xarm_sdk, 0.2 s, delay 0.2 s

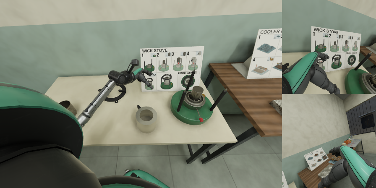R 301 -483 469, 76 49 -43, 65 -63 43, 96, tips 15 -12 123, 21 106 124, 4 106 125, -13 107 122, -28 104 102. L 553 254 181, 39 -65 -65, -87 -50 -2, 96, tips 15 12 123, 24 -105 124, 6 -106 126, -10 -40 66, -22 -39 60. Base. Head 30 43. Camera 108 42 598, 57 37 -73, 50 -87 -4
right.set_servo_cartesian([301.1, -482.7, 468.9, 134.6, -52.5, 84.6])
right.set_gripper_position(850)
right.move_thumb(15.0, -12.0, 123.1)
right.move_index(21.1, 105.6, 124.2)
right.move_middle(4.0, 106.3, 125.3)
right.move_ring(-12.5, 106.7, 121.6)
right.move_little(-28.1, 104.4, 102.2)
left.set_servo_cartesian([552.9, 254.1, 181.2, -178.6, -49.5, -61.0])
left.set_gripper_position(850)
left.move_thumb(15.2, 11.9, 123.1)
left.move_index(23.6, -105.5, 124.4)
left.move_middle(6.2, -105.8, 125.5)
left.move_ring(-9.7, -40.3, 65.6)
left.move_little(-21.5, -39.1, 59.8)
base.move(0.0, 0.0, 0.0)
head.move(30.1, 43.0)

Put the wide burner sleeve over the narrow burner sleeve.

left.set_servo_cartesian([488.1, 332.1, 171.7, -179.2, -49.5, -48.9])
left.move_thumb(15.2, 12.4, 123.6)
left.move_index(24.0, -105.6, 124.8)
left.move_middle(6.2, -106.0, 125.5)
left.move_ring(-9.7, -40.4, 65.7)
left.move_little(-21.3, -39.1, 59.8)
